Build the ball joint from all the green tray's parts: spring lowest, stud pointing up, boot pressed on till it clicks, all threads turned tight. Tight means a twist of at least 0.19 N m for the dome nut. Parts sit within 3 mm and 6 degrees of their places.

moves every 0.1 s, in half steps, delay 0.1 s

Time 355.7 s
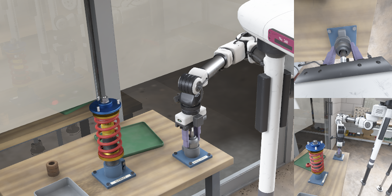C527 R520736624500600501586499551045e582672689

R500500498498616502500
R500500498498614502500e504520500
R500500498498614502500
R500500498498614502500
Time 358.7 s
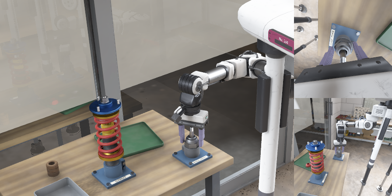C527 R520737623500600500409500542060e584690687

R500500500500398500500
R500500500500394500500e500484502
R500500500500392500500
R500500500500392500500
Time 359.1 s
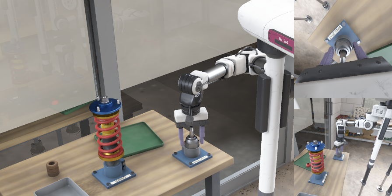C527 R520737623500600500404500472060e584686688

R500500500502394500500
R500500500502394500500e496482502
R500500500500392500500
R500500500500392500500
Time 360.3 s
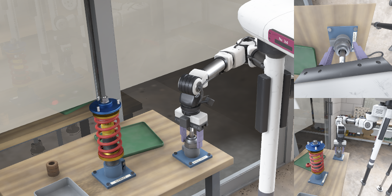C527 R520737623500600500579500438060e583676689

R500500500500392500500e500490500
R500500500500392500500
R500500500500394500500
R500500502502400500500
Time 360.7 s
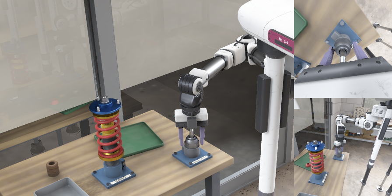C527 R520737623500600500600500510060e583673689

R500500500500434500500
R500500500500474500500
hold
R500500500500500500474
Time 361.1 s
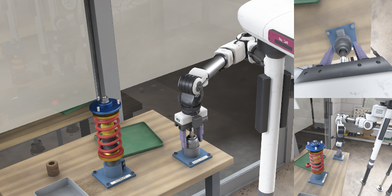C527 R520736623500600500584500555060e583671689

hold
hold
hold
hold
hold
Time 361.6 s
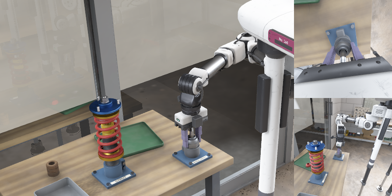C527 R520736623500600500584500555046e583671689

R500500500500508500500e500506500
R500500500500544500500e500512498
R500500500500582500500
R500500500500602500500
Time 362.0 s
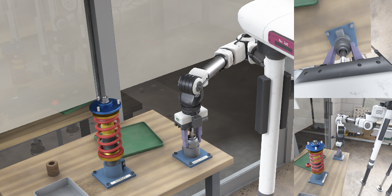C527 R520737623500600500593500537045e583673689

R500500500498606500500
R500500500498608500500
R500500500498608500500
R500500500498608500500e504522500
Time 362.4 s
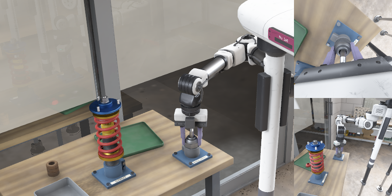C527 R520737623500600500593500463045e583675689

R500500500498606502500
R500500500498608502500
R500500500498608502500
R502500500498608502500
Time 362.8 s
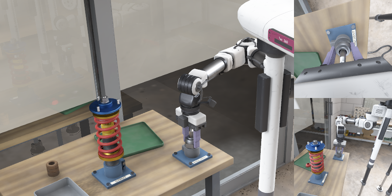C527 R520737623501600500550500414045e583678689

R502500500498606502500
R502500498498606502500e506524497
R502500498498608502500
R502500498498608502500
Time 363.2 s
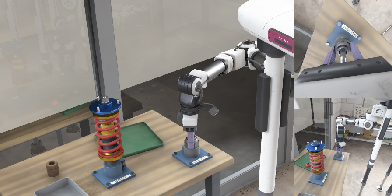C527 R520737624501600500468500405045e583682689

R502500498498608502500
R502500498498606502500
R500500498498606502500
R500500498498608502500e504528496
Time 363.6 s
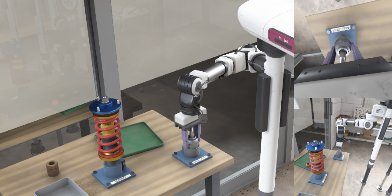C527 R520737624501600500416501446045e583684688

R500500498498604502500
R500500498498586502500
R500500496498564502500
R500500496500542502500
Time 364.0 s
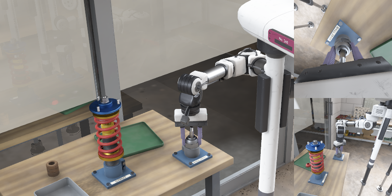C527 R520737624501600500402501518045e584689688

R500500496500526502500
hold
hold
hold
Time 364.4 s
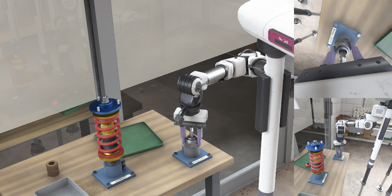C527 R520737624501600500405501532045e583689688

R500500498500504502515
hold
hold
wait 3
R500492500
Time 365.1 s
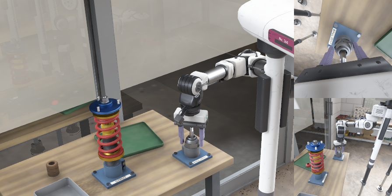C527 R520737623501600500406500533060e583689687

R500476500
R498452500e495448511
R498428500500502500500e491420511
R490412503500504500491e487406507
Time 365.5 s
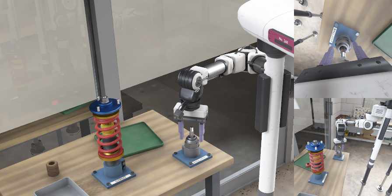C527 R520730623500600500406500534060e583685688

R477410507500504500500
R453424513500504500500e473412495
R427448518498506500500e461430488
R406472524500506500500e446462484
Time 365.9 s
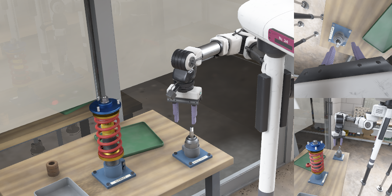C527 R513713625500600500407500537051e579667689

R398492527500506500500e436498481
R397504529500504500500e435504479
R396514527500504500500
R398526527500506502500
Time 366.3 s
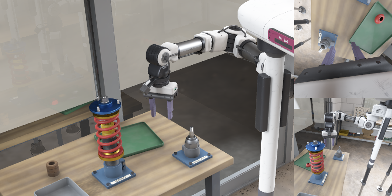C527 R490712631501600500409501541051e563663683

R400532527500506502500
R402540527500506502500
R404546526
R408554526502504502500
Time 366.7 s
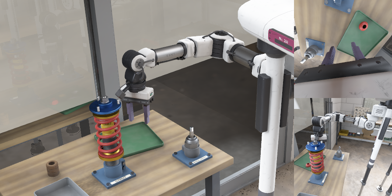C527 R469719636500600499410501544051e551666677

R410558524502506500500
R416562521500506500500
R426568520500506502500
R445564516
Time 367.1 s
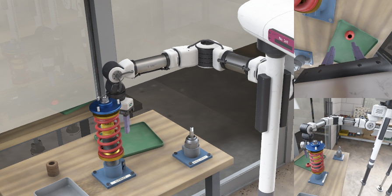C527 R454729639501600499412501547051e541670670

R473554509502504502500
R490536503
R498518500
R500506500500500500500
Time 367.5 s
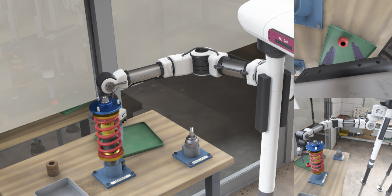C527 R448739641500600500413500549051e536675666

hold
hold
hold
R500514500
R500528502
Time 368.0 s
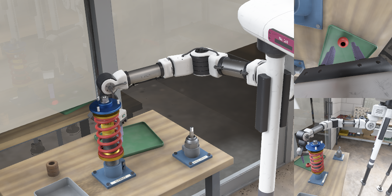C527 R448739641500600500413500549051e536675666

R500534502
R500532500
R500526498
R500520500
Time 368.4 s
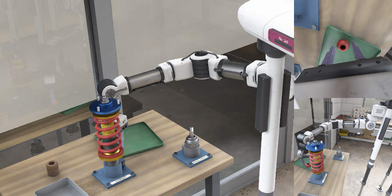C527 R448746641500600500413500549051e536679665

R500514500
R500512500
hold
hold
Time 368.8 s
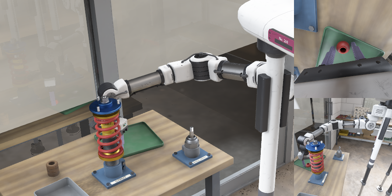C527 R448749641500600500413500549051e536680665

hold
R500500502500500500475
hold
R500500500
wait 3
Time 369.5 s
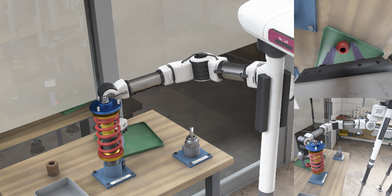C527 R448749641500600500413500549039e536680665

hold
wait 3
R500484500500496500500
R506468499500494500500
R524450495500490500500
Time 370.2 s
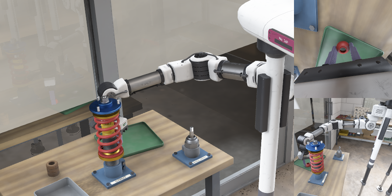C527 R449746641500600500412500548038e536678666

R547444487500486500500
R570444480500484500500e553482545
R586452477500484500500e561482548
R594456476500484498500e565484545
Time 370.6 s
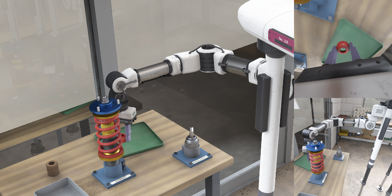C527 R462735638499600500408499538038e546674674

R596458476500482498500
R596458476498484498500
R596460476500484498500
R596458474500484498500
